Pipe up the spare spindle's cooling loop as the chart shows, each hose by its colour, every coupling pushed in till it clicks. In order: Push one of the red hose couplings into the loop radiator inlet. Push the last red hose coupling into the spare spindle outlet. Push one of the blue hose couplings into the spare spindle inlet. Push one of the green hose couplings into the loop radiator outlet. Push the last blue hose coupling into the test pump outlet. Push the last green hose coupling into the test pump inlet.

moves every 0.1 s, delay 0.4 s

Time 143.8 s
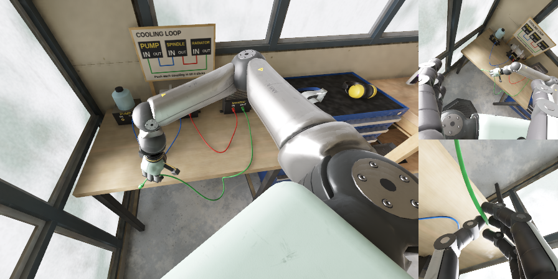C549 R453642331480598508465500406003t500487646i523499647m500508647r477496645e530549356 L439485225470561573570462560126t500576645i523426647m500426647r477426647e449504128 E464549

B557510501
B560510501
B560510501
B559510501
B555509501
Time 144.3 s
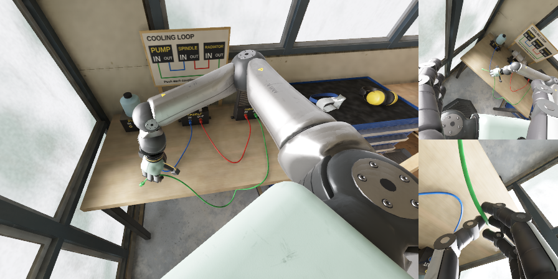C549 R454643331480598507465500406003t500487646i523499647m500508647r477496645e531549354 L439485225470562573570462561126t500576645i523426647m500426647r477426647e450504127 E464549

B552508501
B547508501
B540507501
B531505501
B522504501
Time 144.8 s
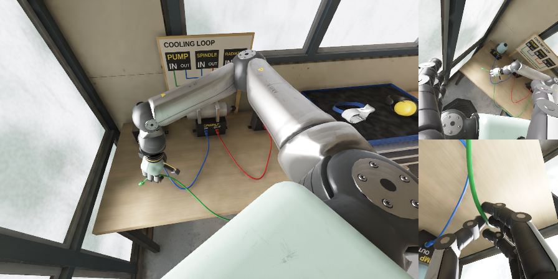C549 R454643330481598507465500406003t500487646i523499647m500508647r477496645e532549353 L439485224470562573570462561126t500576645i523426647m500426647r477426647e452504126 E464549

B512503500
hold
hold
hold
hold
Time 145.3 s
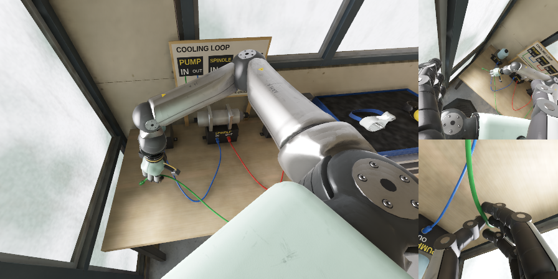C549 R455643330481598507465500406003t500487646i523499647m500508647r477496645e533549353 L440485224470562573570462561126t500576645i523426647m500426647r477426647e452504125 E464549

hold
hold
hold
hold
hold
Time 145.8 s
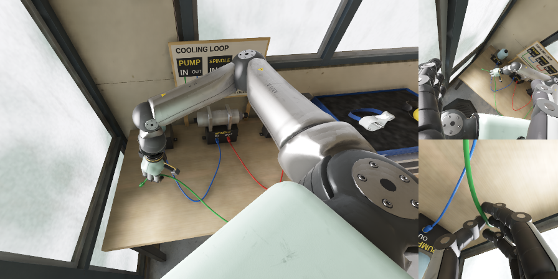C549 R454643331480598507465500406003t500487646i523499647m500508647r477496645e531549354 L439485225470562573570462561126t500576645i523426647m500426647r477426647e450504127 E464549

hold
hold
hold
hold
hold
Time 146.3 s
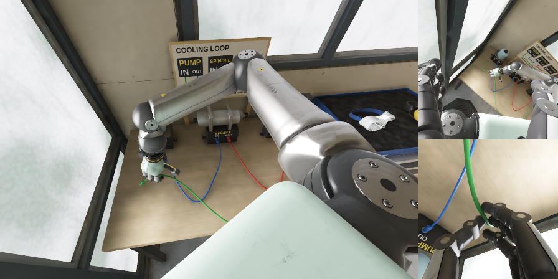C549 R454643331480598507465500406003t500487646i523499647m500508647r477496645e531549354 L439485225470562573570462561126t500576645i523426647m500426647r477426647e451504126 E464549

hold
hold
hold
hold
hold
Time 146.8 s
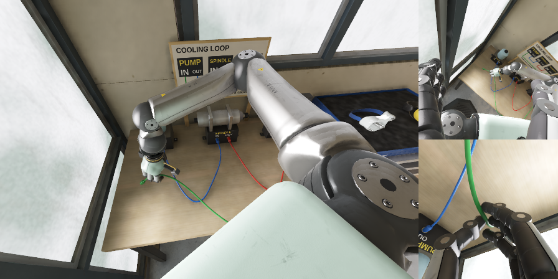C549 R454643331480598507465500406003t500487646i523499647m500508647r477496645e532549354 L439485225470562573570462561126t500576645i523426647m500426647r477426647e451504126 E464549

R496500505500504500500
R490500512500509500500
R486500518500513499500
R483501520499515499500
R482501521499516499500
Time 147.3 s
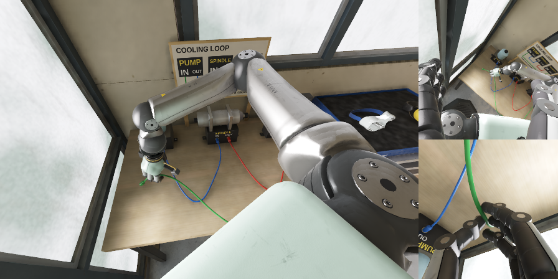C549 R453643332481598508463500407003t500487646i523499647m500508647r477496645e531549354 L439485225470562573570462561126t500576645i523426647m500426647r477426647e451504126 E464549

R482501522500516499500
R483503521500516500500
R485507519500515500500
R491512512500513500500
R497515505500510500500
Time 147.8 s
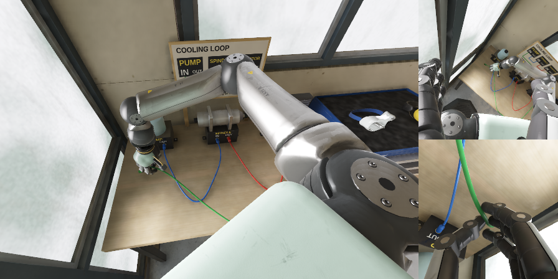C549 R444644343486598511438500421003t500487646i523499647m500508647r477496645e522551351 L439485225470562573570462561126t500576645i523426647m500426647r477426647e451504126 E464549

R504515499
R510514495e502504501
R512514494e505505502
R512514493500500500500
R511516493
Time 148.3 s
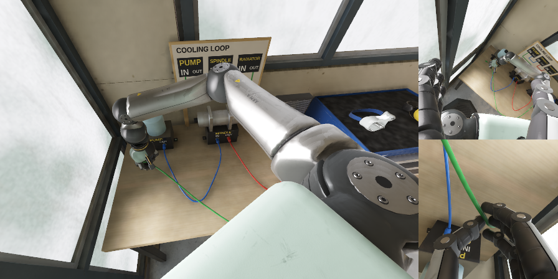C549 R440651348489598513424500436003t500487646i523499647m500508647r477496645e517556349 L439485225470562573570462561126t500576645i523426647m500426647r477426647e451504126 E464549

R510516495
R510517496
R509517495
R507518495
R506518496
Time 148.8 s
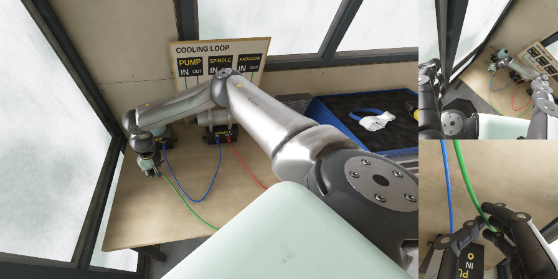C549 R445659345489598513423500436003t500487646i523499647m500508647r477496645e520559350 L439485225470562573570462561126t500576645i523426647m500426647r477426647e451504126 E464549

R506516497
R505512498
R503507499
hold
hold
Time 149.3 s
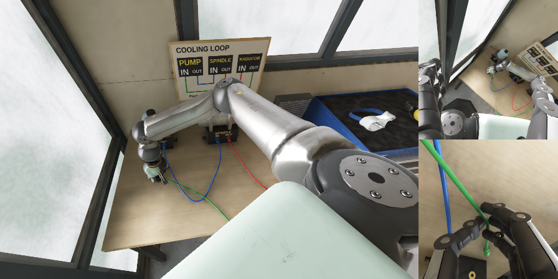C549 R449669343489598513424500436003t500487646i523498646m500508647r477496644e521565350 L439485225470562573570462561126t500576645i523426647m500426647r477426647e451504126 E464549

R501499499
Ri500498498r500501500
Rt500506497i500504500m500498499r500507502
Rt500496498i500513500m500508499r500518502
Rt500489499i500517500m500514499r500522502
Rt500487500i500520501m500513499r500519501
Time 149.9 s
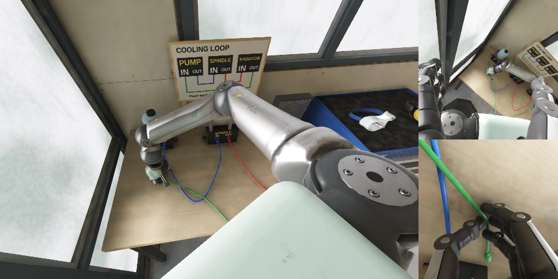C549 R449671343489598513424500436003t500487646i523498646m500508647r477496644e521567349 L439485225470562573570462561126t500576645i523426647m500426647r477426647e451504126 E464549

Ri500515501m500510500r500517501
Rt500495500m500504500r500509500
hold
Rr500501500
hold
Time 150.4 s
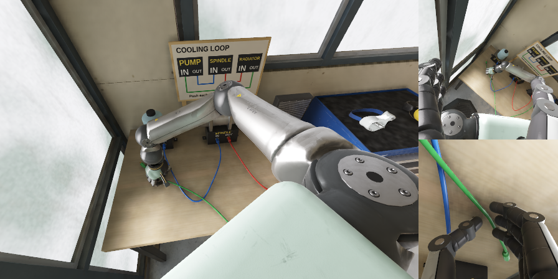C549 R449671343489598513424500436025t500478645i523517646m500521646r477517646e521567349 L439485225470562573570462561126t500576645i523426647m500426647r477426647e451504126 E464549

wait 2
R501498500
R501491500
R500483500
R499480500501497502500
R498480500502493504500e508485505
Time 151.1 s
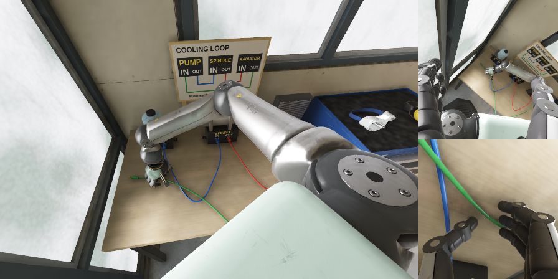C549 R449671343489598513424500436030t500475645i523523647m500523646r477523646e521567349 L439485225470562573570462561126t500576645i523426647m500426647r477426647e451504126 E464549

R494478502503490506500
R491478503504488508500
R491482504503490507500
R493487504502492505500
R495493502
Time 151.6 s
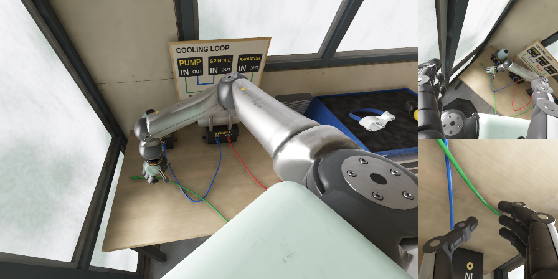C549 R447661344482597515430498429030t500475645i523523647m500523646r477523646e525560352 L439485225470562573570462561126t500576645i523426647m500426647r477426647e451504126 E464549

R499497500500499501500
hold
hold
hold
Rt500493503i500511502m500507503r500512503
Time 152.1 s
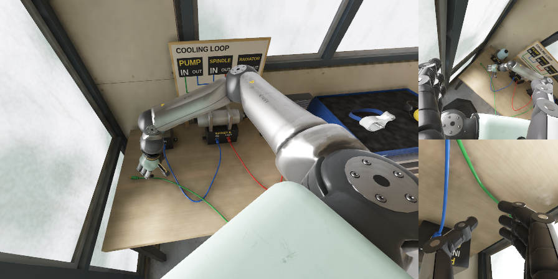C549 R443656345473595515439495421030t500475645i523523647m500523646r477523646e529558353 L439485225470562573570462561126t500576645i523426647m500426647r477426647e451504126 E464549

Rt500476505i500537503m500523504r500536503
Rt500463503i500563492m500538502r500563492
Rt500459499i500559485m500541498r500559485
Ri500538484m500530496r500538484
Rt500483496i500518489r500516490
Rt500489496i500510493r500511492
Rt500493497i500507495
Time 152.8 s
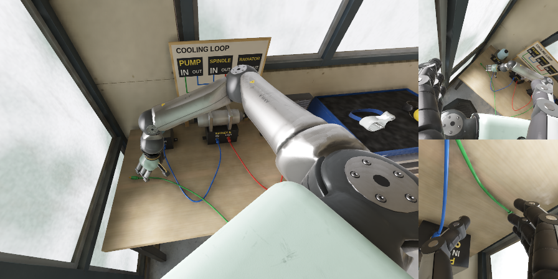C549 R443655345473595515439495421084t500450650i523570647m500552651r477571647e529558353 L439485225470562573570462561126t500576645i523426647m500426647r477426647e451504126 E464549

R500500500500499500500t500498498i500506496m500499499r500505496
R494501499501494501500t500504499m500495499
R488503498501489502500t500508500m500492500
R483505499501485503500t500509500m500490500
R480505499501482504500t500510500m500490500r500502498
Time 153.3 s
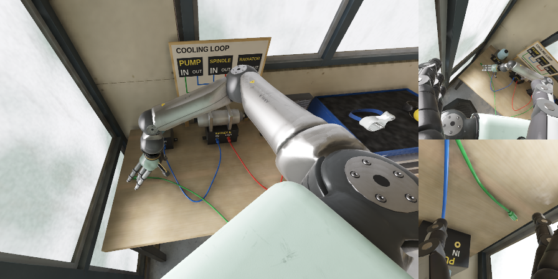C549 R443656345473595515439495421126t500425645i523600631m500574647r477602630e529558353 L439485225470562573570462561126t500576645i523426647m500426647r477426647e451504126 E464549

R480505498501481504500t500509500m500490500
R481505498501481504500t500507500m500490500
R481506499501482504500t500506500m500489500
R480507499501482504500t500506500m500489500
R482509499500482504500t500507499m500489496e487504495
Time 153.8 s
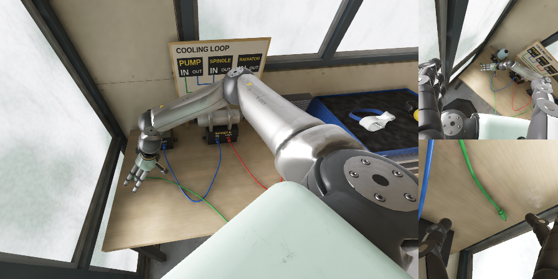C549 R435658345465593508461494408105t500437645i523601631m500560647r477600631e526560352 L439485225470562573570462561126t500576645i523426647m500426647r477426647e451504126 E464549

R484511499500483504500t500508499m500489491
R487511499500487503500t500508499m500489487
R490512499500492502500t500508498m500490488
R494512500500496502500t500509494m500490492
R498512499t500509491m500490496
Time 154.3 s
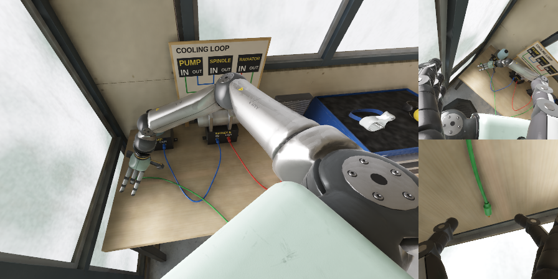C549 R424663344458591495496493400079t500447645i523601631m500543645r477600632e520562350 L439485225470562573570462561126t500576645i523426647m500426647r477426647e451504126 E464549

R501507500t500510488m500490499
Rt500509489m500495500
Rt500510492m500495500
Rt500508496
Rt500507499
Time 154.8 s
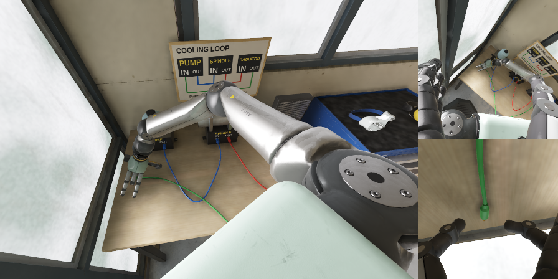C549 R419670343457590490507493401048t500460638i523601631m500526631r477600632e517567347 L439485225470562573570462561126t500576645i523426647m500426647r477426647e451504126 E464549

Rt500506501
Rt500504501
Rt500503499i500501499m500496498r500502498
Rt500501500i500502498m500499500r500503497
Rt500503500
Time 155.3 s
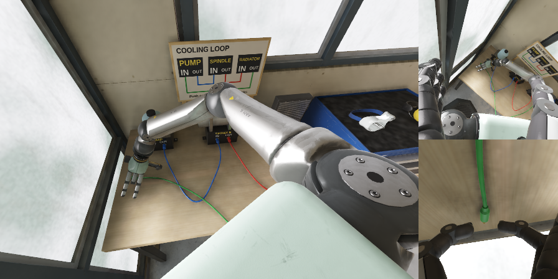C549 R419670343456589491507493400029t500473628i523601631m500520630r477600632e517567347 L439485225470562573570462561126t500576645i523426647m500426647r477426647e451504126 E464549

Rt500503499i500501499m500496499r500502498
Rt500501500i500502498m500501500r500503497
Rt500501500i500503497r500503497
Rm500503501r500503498
hold
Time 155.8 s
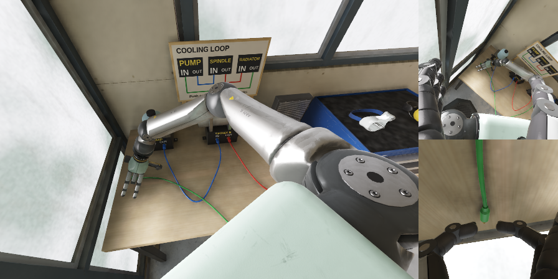C549 R419670343456589491507493400021t500478628i523600631m500517630r477599632e517567347 L439485225470562573570462561126t500576645i523426647m500426647r477426647e451504126 E464549

Rr500504496
Rr500502498
hold
hold
R501501499
R501503499500499500500
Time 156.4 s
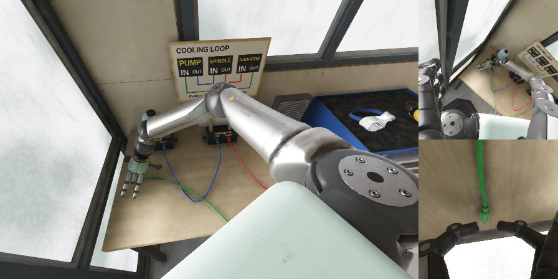C549 R419670343456589491507493400023t500478629i523600631m500519630r477602630e517567347 L439485225470562573570462561126t500576645i523426647m500426647r477426647e451504126 E464549

R501504500
R500504500500499500500
R500504499
R501504499500499500500
R501504500
R501504500
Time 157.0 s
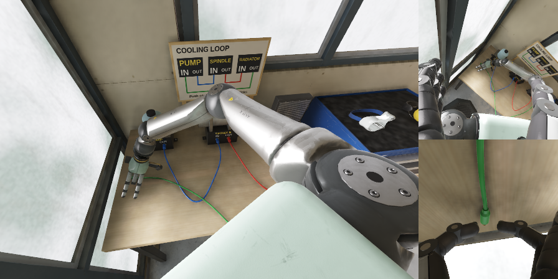C549 R419671344457590490508493401023t500478629i523600631m500519630r477602629e516568347 L439485225470562573570462561126t500576645i523426647m500426647r477426647e451504126 E464549

R501504499
R501504499
R501504500
R501504500
R501503500
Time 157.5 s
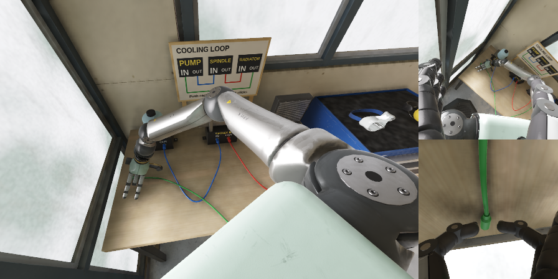C549 R419674343457590489509493401023t500478629i523600631m500519630r477602629e515570346 L439485225470562573570462561126t500576645i523426647m500426647r477426647e451504126 E464549

R501502499
R501502499
R501502500
R501502500i500502498
Ri500502498
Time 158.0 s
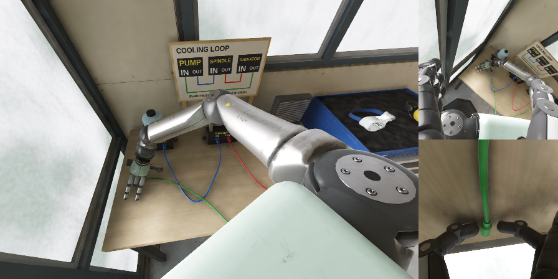C549 R419677343457590490509493401023t500478629i523600631m500519630r477602629e515571345 L439485225470562573570462561126t500576645i523426647m500426647r477426647e451504126 E464549

R501499500t500500501
Ri500503498
Ri500503497
hold
Ri500501499
hold
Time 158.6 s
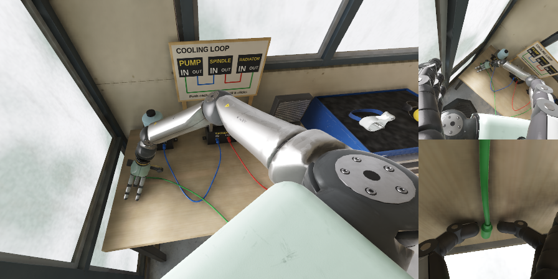C549 R419677344457590489509492401023t500479629i523601630m500519630r477602629e514572345 L439485225470562573570462561126t500576645i523426647m500426647r477426647e451504126 E464549

hold
R501500499t500504500i500499501m500496500
R500500499t500505500m500495500
hold
Rt500503500m500495500
R501500499t500503500m500495500
Rm500495500
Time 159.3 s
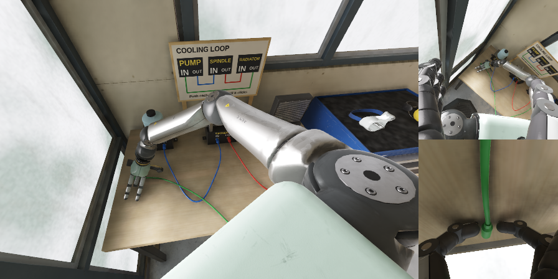C549 R419677344457590490509493401018t500481629i523603629m500517630r477602629e514572345 L439485225470562573570462561126t500576645i523426647m500426647r477426647e451504126 E464549

Rt500502498i500499501m500495497r500499501
Rt500507495i500495505m500487491r500494505
Rt500511493i500494505m500482487
Rt500508495i500494505m500487492r500494505
R501500500t500509495i500491507m500485491r500494505
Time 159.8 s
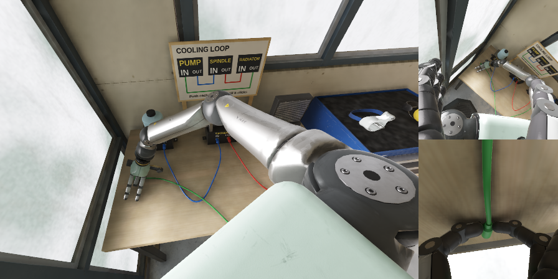C549 R419677343457590490509493401011t500484629i523602629m500512631r477602629e514572345 L439485225470562573570462561126t500576645i523426647m500426647r477426647e451504126 E464549

R500500501501500500500t500510493i500491507m500483489r500493505
Rt500511492i500491507m500481487r500493505
R500501501t500512492r500494504
Rt500514492i500492506m500479486r500494504
hold
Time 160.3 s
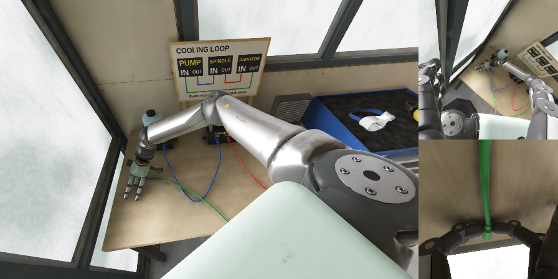C549 R419677343457590488509492401009t500484628i523598633m500512630r477593637e513572345 L439485225470562573570462561126t500576645i523426647m500426647r477426647e450504126 E464549

Ri500502499r500503497
Ri500507494r500509494
R501501501i500510491r500511493
Ri500509491r500511492
Ri500503497r500505496
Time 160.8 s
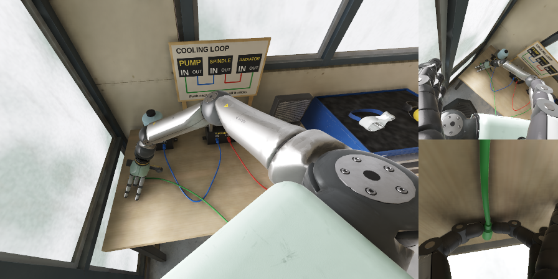C549 R419677343458590488509491401009t500485628i523597634m500512630r477586642e513572345 L439485225470562573570462561126t500576645i523426647m500426647r477426647e450504126 E464549

Ri500499501r500505496
Ri500497502r500505496
Ri500498502r500505496
hold
Rr500502498
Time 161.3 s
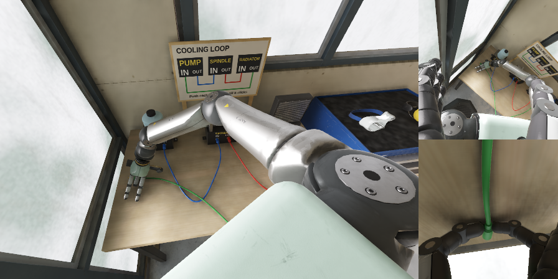C549 R419677343457590490509493401009t500485628i523604628m500512630r477599632e514572345 L439485225470562573570462561126t500576645i523426647m500426647r477426647e451504126 E464549

Ri500498502r500503497
Ri500496504
Ri500494505
hold
R501493500500500500500
R501483499499500500500
R500478499499503500500i500501499
R501479499499508500500
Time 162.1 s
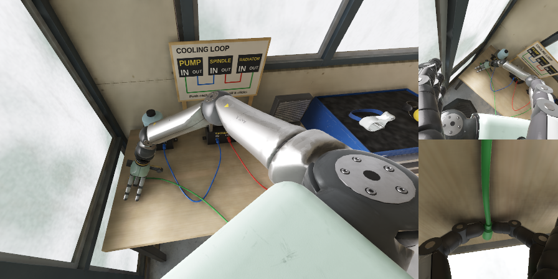C549 R419677343457590489509492401009t500485628i523600631m500512630r477604628e514572345 L439485225470562573570462561126t500576645i523426647m500426647r477426647e451504126 E464549

R503479501500515500500i500502498
R504477504500521499500m500483488
R508477510499528499500i500499501
R512479517499534499500i500498502e510493505
R517486523499537499500e506497503
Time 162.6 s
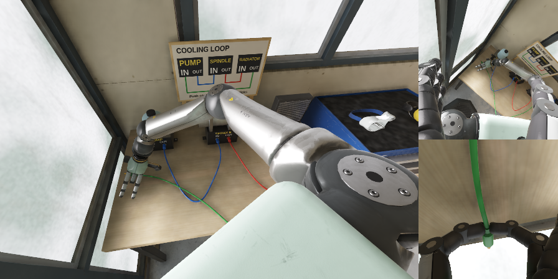C549 R419668343457590493497491400003t500487627i523599632m500508628r477604628e517567348 L439485225470562573570462561126t500576645i523426647m500426647r477426647e451504126 E464549

R518493527499538499500e503501501
R518500529499538499500e498506498
R516505528500536499500e492510495
R512509524500532499500e487510493
R508511520499527500500
